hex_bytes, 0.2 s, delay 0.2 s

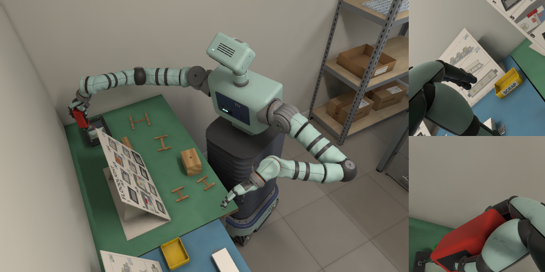R -630 944 1082, 1 100 1, -100 0 7, 36, tips 12 13 104, 18 61 105, 3 62 105. L 67 1017 636, -38 89 -24, 74 45 50, 81, tips 13 10 103, 18 -89 104, 3 -89 105. Base. Camera 1165, -3 71 70, 100 4 0

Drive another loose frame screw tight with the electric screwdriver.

7F980D7BE7ED800801BB7800800800800800800800800800800800800800800800000800800800800800800800800800800800800
